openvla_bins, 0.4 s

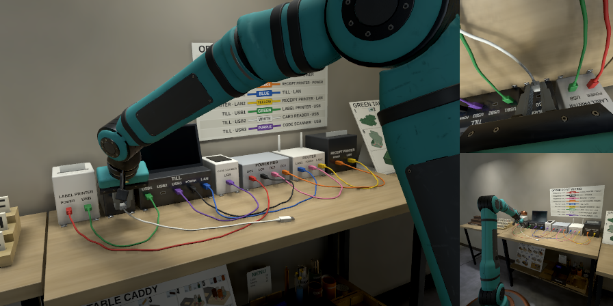R -273 126 887, -22 72 66, -89 13 -44, 16. Camera 330, -5 -98 -19

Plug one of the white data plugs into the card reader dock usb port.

128 128 129 128 129 129 1
